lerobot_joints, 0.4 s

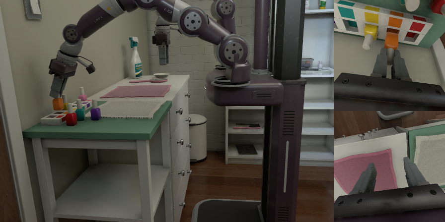R joints -16 7 -6 129 0 50 16, 338 -109 962, 0 0 -100, 0 100 0, 60. L joints 7 52 -7 75 5 35 -11, 668 253 894, 43 0 -90, 1 100 1, 15. Torso joints 596. Base. Camera 106 1227 1086, 16 -95 -25, -99 -16 -4
{"right_j1.pos": -16.0, "right_j2.pos": 7.3, "right_j3.pos": -5.8, "right_j4.pos": 128.8, "right_j5.pos": -0.1, "right_j6.pos": 49.6, "right_j7.pos": 16.0, "right_grip.pos": 64, "left_j1.pos": 7.1, "left_j2.pos": 52.2, "left_j3.pos": -6.7, "left_j4.pos": 74.5, "left_j5.pos": 5.2, "left_j6.pos": 34.7, "left_j7.pos": -11.5, "left_grip.pos": 16, "t1.pos": 596.1, "forward.pos": 0.0, "left.pos": 0.0, "turn_left.pos": 0.0}

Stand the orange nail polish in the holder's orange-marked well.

{"right_j1.pos": -16.0, "right_j2.pos": 7.3, "right_j3.pos": -5.8, "right_j4.pos": 128.8, "right_j5.pos": -0.1, "right_j6.pos": 49.6, "right_j7.pos": 16.0, "right_grip.pos": 64, "left_j1.pos": 7.2, "left_j2.pos": 53.0, "left_j3.pos": -5.6, "left_j4.pos": 75.1, "left_j5.pos": 5.7, "left_j6.pos": 32.4, "left_j7.pos": -12.1, "left_grip.pos": 9, "t1.pos": 596.1, "forward.pos": 0.0, "left.pos": 0.0, "turn_left.pos": 0.0}
